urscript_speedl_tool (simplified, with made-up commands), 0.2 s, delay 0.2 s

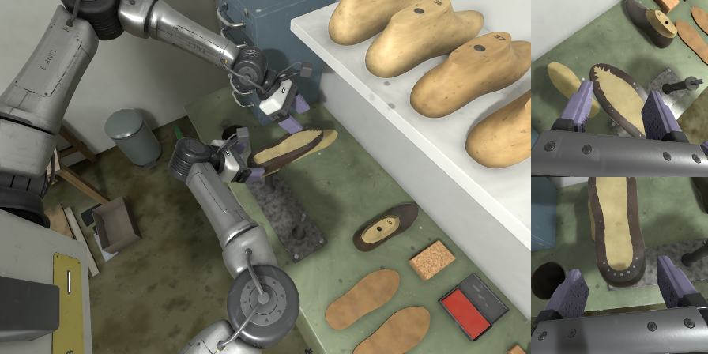R -64 573 369, 66 64 38, 50 0 -86, 86. L 67 519 466, 66 71 -24, -34 0 -94, 63. Base. Camera 1645, -3 87 49, 100 3 0

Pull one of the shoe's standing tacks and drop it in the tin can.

right: speedl(in_tool([0.001, 0.006, 0.083, 0.00, 0.00, 0.00]), a=5)
right: rq_move(22)
left: speedl(in_tool([-0.016, -0.008, 0.013, 0.00, 0.00, 0.00]), a=5)
left: rq_move(190)
set_base([0.000, 0.000, 0.00])
